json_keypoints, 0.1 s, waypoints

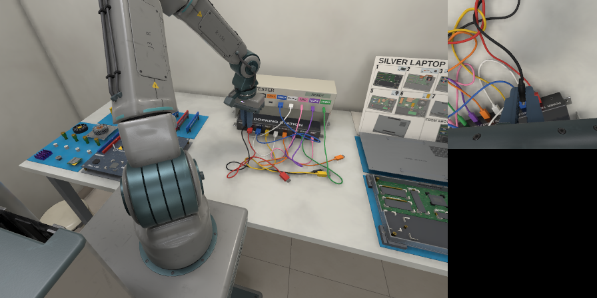R 517 -49 107, 13 -5 -99, 27 96 -1, 9. Base. Camera -144 -176 550, 73 24 -64, 29 -96 -3
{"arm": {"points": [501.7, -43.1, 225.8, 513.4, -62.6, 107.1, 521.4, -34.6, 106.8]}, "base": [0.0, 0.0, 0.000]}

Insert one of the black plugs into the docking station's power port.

{"arm": {"points": [531.4, -24.9, 213.2, 546.8, -38.2, 94.5, 550.2, -18.2, 94.4]}, "base": [0.1, 0.0, 0.000]}
